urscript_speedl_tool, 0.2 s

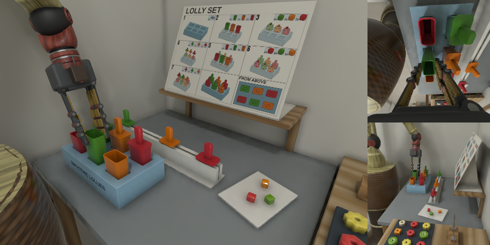R -227 259 490, 27 94 -22, 64 -1 77, 36. Camera 394, 0 42 91, 100 -1 0

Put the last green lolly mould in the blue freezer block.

speedl(in_tool([0.029, 0.003, 0.091, 0.00, 0.00, 0.00]), a=5)
rq_move(190)
